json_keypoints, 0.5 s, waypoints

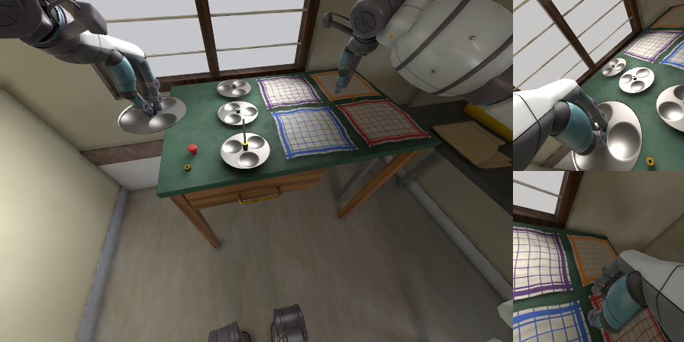R 763 -451 919, -1 1 -100, 70 -71 -1, 30, tips 22 33 153, 34 83 154, 9 83 154. L 662 146 991, 0 0 -100, -96 26 0, 2, tips 22 -46 153, 34 -69 155, 9 -69 154. Base. Head -14 54. Camera 247 -17 1228, 57 -14 -81, -24 -97 0
{"right": {"points": [764.0, -452.1, 1039.2, 745.9, -432.8, 919.5, 780.8, -468.4, 918.9], "thumb": [21.7, 32.7, 153.0], "index": [33.9, 82.8, 154.4], "middle": [9.1, 83.2, 154.3]}, "left": {"points": [661.8, 145.5, 1110.6, 651.3, 148.6, 990.6, 672.9, 142.7, 990.6], "thumb": [22.1, -46.0, 152.5], "index": [34.2, -68.8, 154.8], "middle": [9.1, -68.9, 154.1]}, "base": [0.0, 0.0, 0.000], "head": [-0.239, 0.941]}

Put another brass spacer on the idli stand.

{"right": {"points": [820.6, -579.7, 971.2, 809.4, -556.4, 851.4, 831.8, -601.7, 851.1], "thumb": [21.9, 32.6, 153.1], "index": [33.9, 83.2, 153.9], "middle": [9.5, 83.4, 154.0]}, "left": {"points": [661.7, 145.3, 1111.1, 652.3, 148.1, 991.1, 671.6, 142.8, 991.1], "thumb": [24.1, -64.0, 145.5], "index": [30.8, -55.3, 149.5], "middle": [8.6, -60.8, 150.5]}}
